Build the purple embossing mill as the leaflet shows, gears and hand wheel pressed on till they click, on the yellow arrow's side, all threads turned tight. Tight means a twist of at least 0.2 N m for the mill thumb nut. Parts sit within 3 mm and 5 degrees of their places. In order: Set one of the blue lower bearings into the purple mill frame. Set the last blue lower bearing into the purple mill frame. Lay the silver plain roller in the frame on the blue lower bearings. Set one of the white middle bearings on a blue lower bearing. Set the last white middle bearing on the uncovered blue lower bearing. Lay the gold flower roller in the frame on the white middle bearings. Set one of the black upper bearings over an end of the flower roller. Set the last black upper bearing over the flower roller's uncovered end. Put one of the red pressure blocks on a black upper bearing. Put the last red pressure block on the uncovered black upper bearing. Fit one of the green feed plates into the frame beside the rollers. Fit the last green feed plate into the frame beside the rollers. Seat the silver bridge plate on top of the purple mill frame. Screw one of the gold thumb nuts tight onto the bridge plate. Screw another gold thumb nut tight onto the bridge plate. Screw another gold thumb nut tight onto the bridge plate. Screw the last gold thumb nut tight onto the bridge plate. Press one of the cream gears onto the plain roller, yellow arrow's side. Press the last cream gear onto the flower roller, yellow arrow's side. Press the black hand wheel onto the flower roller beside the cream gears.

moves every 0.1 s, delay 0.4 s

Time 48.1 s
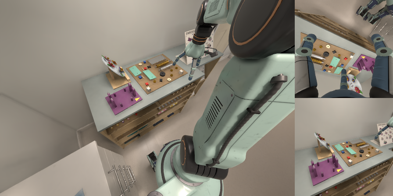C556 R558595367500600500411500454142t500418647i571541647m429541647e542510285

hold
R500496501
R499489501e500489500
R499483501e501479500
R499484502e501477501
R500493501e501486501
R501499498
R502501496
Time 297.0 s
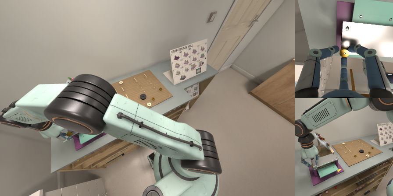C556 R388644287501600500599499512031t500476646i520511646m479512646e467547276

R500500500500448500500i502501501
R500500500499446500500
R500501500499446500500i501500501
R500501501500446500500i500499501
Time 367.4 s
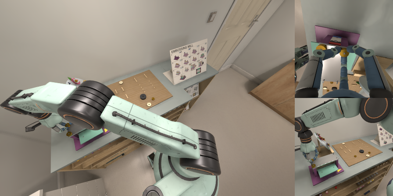C556 R380644300500600500483500598019t500483646i516507646m485509646e462557282

R500500500500525500500
R500500500500525500500i487502496m507482493
R500500500500524500500t500511495i492496497
R500500500500524500500i494495497
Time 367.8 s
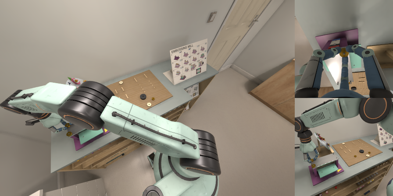C556 R380644300500600500520500598019t500483646i517505645m486513646e462558282

R500500500500525500500
R500500500500525500500
R499500500500525500500
R499500500500525500500
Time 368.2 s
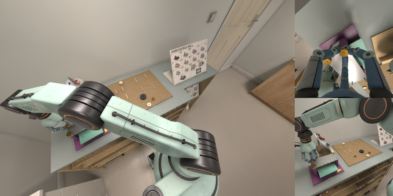C556 R380644300501600500554500584020t500483646i512513645m487512646e461558282

R499500501501520500500i488496495m512490492
Rm513492493
R500501501500503500500m513493493
Ri486496495m512494494
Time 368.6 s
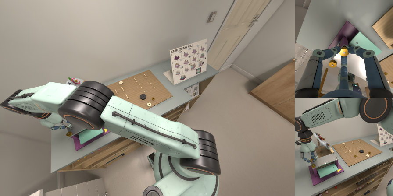C556 R380644300501600500581500559020t500483646i516511646m484505646e461557282

hold
R500501502500505500500
R500501501500515500500t499510495i486496494m513494493
R500501501500522500500
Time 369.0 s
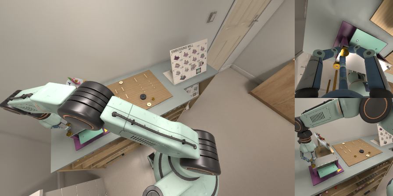C556 R380644300500600500590500543020t500483646i517510646m484505646e462557282

R500501501500524500500
R500501501500519500500
R501501501500510500500t499509496i485499494m513491493
Rt499509496m514490492
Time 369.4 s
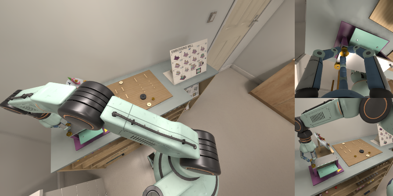C556 R380644300500600500594500534020t500484646i517509646m483507646e461557282

R500500501
hold
hold
Rt500505498i493499497m507496497
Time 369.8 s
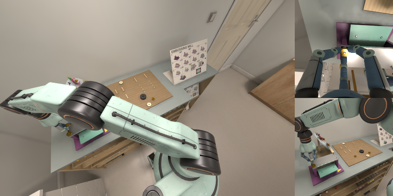C556 R380644300500600500600500508019t500484646i517509646m485508646e462557282

Rt500499500i500499500m501500500
Rt500498500i502501500m498501500
Rt500496500i503502500m496502500
Rt500493500i505504500m494503500
Rt500492500i504502500m494504500
Rt500495500m496503500
Ri501500500
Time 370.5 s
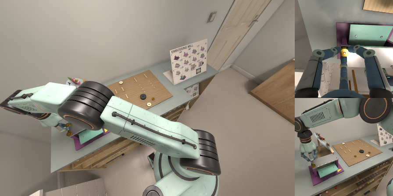C556 R380644300500600500600500507022t500482646i518510647m484509646e461557282

R500500500500488500500
R500500500500466500500
R500500500500451500500m500500501
R500500500500447500500
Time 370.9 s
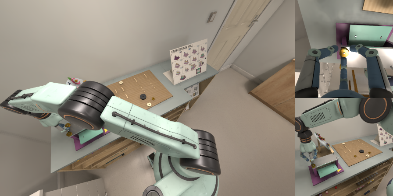C556 R380644300500600500600500507036t500474646i522513647m478513646e462558282

R500500500500448500500
R500500500500447500500
R500500500500447500500
R500500500500447500500
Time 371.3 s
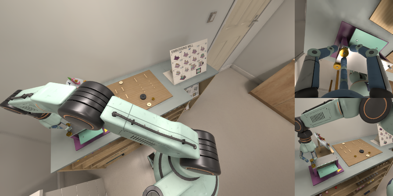C556 R380644300500600500587500550036t500474646i522513647m477513646e462558282

R500500500500447500500
R500500500500447500500
R500500500500448500500
R500500500500448500500
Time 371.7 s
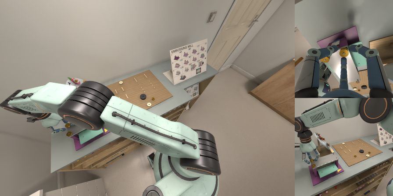C556 R380644300500600500524500597036t500474646i522513647m477513647e462557282

R500500500500459500500
R500500500500481500500
hold
hold
